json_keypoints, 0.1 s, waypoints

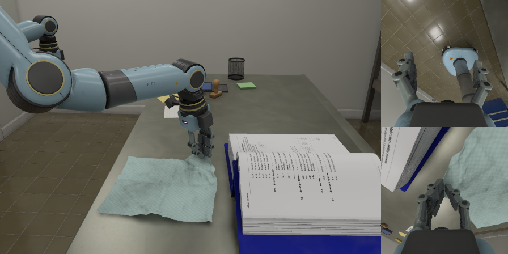R 516 -465 49, 24 -2 -97, -96 10 -24, 2. L 501 241 93, 0 0 -100, 0 -100 0, 104. Camera -109 -965 478, 69 60 -40, 65 -76 0
{"right": {"points": [487.0, -463.2, 165.1, 526.7, -466.2, 51.3, 505.2, -463.8, 45.9]}, "left": {"points": [500.6, 240.7, 212.5, 500.6, 178.9, 92.4, 500.6, 302.8, 92.6]}}

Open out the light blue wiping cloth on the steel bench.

{"right": {"points": [503.0, -463.1, 153.7, 537.3, -467.6, 38.3, 517.4, -464.8, 34.2]}, "left": {"points": [500.6, 241.0, 212.6, 500.6, 179.0, 92.6, 500.6, 303.0, 92.7]}}
